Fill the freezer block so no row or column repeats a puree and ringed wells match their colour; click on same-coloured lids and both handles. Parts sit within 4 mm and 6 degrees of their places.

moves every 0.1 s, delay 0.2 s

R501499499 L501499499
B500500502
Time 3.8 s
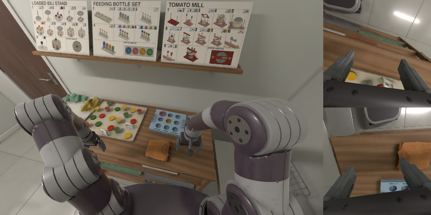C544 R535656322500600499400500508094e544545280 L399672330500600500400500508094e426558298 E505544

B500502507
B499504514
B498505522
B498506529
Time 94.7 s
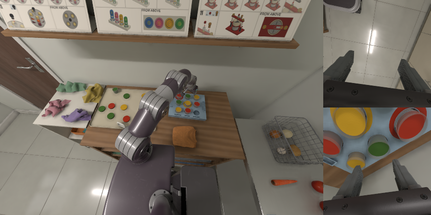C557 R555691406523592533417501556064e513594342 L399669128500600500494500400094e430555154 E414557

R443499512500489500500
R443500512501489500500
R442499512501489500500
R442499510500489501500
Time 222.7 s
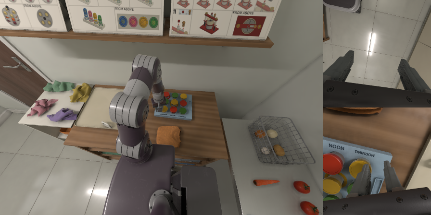C557 R489690360500600500406501466030e483569331 L399668128500600500494500400094e431555155 E414557

R445500487499487501500
R445500487500487501500
R445500487500487501500
R445500486499486501500
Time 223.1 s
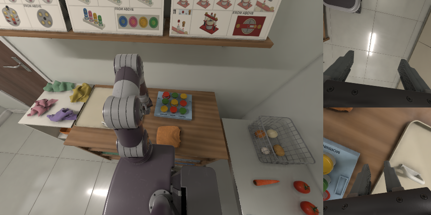C557 R466690354501600500414501448030e468568329 L399668128500600500494500400094e431555155 E414557

R445500487499486502500
R445500487500487502500
R445500487500487501500
R446499486500486501500
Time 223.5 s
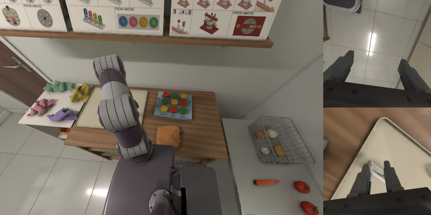C557 R446690350501600500425501434030e457568326 L399668128500600500494500400094e431555155 E414557

R445499487499486502500
R445500486499487502500
R446500487500487501500
R447500487500487501500
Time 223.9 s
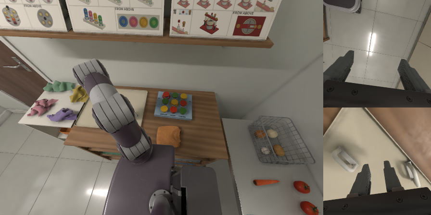C557 R421690344501600500441501419030e439570320 L399668128501600500494500400094e431555155 E414557

R452500488499488501500
R460501490499490501500
R472504493499493502500
R483505496500495502500
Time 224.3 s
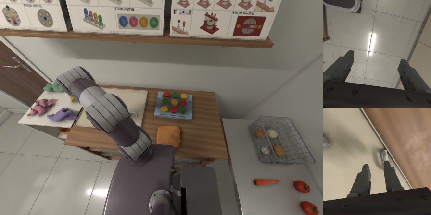C557 R403690339501600500454501411030e430573317 L399668128501600500494500400094e431555155 E414557

R492504498
hold
hold
hold
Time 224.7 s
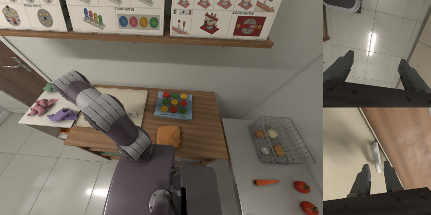C557 R396692338500600500460500408030e425576315 L399668128501600500494500400094e431555155 E414557

hold
hold
R502499500
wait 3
R501509501500501500500
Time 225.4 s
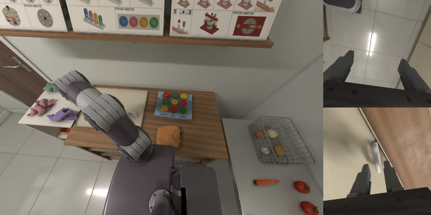C557 R396692338500600500460500408030e426576315 L399668128501600500494500400094e431555155 E414557

R500519501
R500523501
R500520500500500500500
R501512500
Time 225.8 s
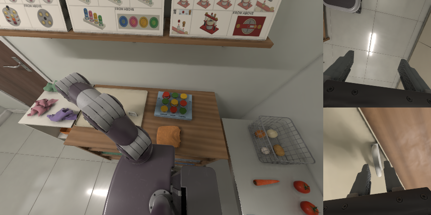C557 R396699338500600500459500409030e423581317 L399668128501600500494500400094e431555155 E414557

R501505500
hold
hold
R501499500500500500470
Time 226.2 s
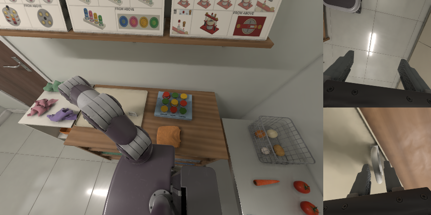C557 R396702338500600500459500409030e422584318 L399668128501600500494500400094e431555155 E414557

hold
R501498500
hold
hold
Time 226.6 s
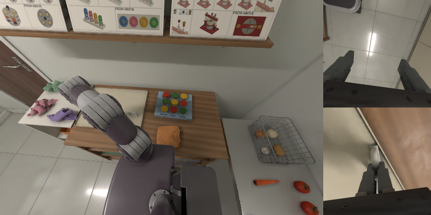C557 R396702338500600500459500409010e423584318 L399668128501600500494500400094e431555155 E414557

hold
R501485500
R504471501500502500500
R515462507500506500500
R528462513500510500500
